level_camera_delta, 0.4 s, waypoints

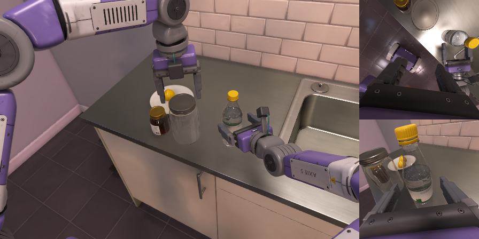R 108 571 548, -34 31 89, 93 0 36, 94. L -47 394 496, 0 100 -1, 100 0 5, 80. Camera 1594, -9 69 71, 99 12 0

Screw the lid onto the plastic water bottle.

R528462428500500500500 L500500500
